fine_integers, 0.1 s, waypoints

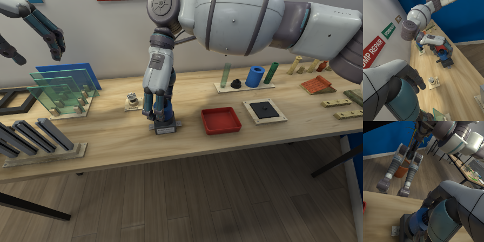R 578 85 939, 0 2 -100, -96 27 0, 49, tips 22 22 153, 31 93 155, 6 91 155. L 604 407 1086, 0 0 -100, -42 91 0, 61, tips 21 -17 153, 30 -99 155, 6 -99 154. Camera 245 5 1266, 65 4 -75, 7 -100 0
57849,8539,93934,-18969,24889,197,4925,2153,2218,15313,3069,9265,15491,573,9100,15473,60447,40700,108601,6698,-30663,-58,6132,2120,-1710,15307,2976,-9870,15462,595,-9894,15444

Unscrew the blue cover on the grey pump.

57925,8620,93999,-24481,19617,-25,3465,2372,6572,13933,2944,6198,14657,654,7445,14937,60469,40647,108582,6700,-30661,-34,6155,2180,-1626,15325,2971,-9891,15464,596,-9914,15448
